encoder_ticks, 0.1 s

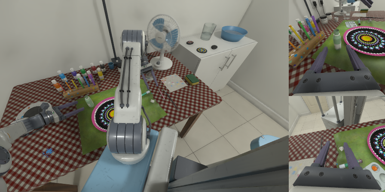R joints 71 61 69 -23 101 -5, 315 -568 122, -59 57 -57, 78 58 -23, 46. L joints -30 79 54 80 69 51, 694 -313 64, -32 -88 -36, -94 34 0, 63. Torso joints 644. Camera 187 -73 631, 22 -60 -76, -94 -34 0
2857,2746,2831,1791,3199,1995,46,1706,2946,2658,2964,2830,2627,63,644

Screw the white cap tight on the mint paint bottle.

2999,2802,2723,2005,3214,2027,46,1706,2946,2658,2963,2830,2628,63,644
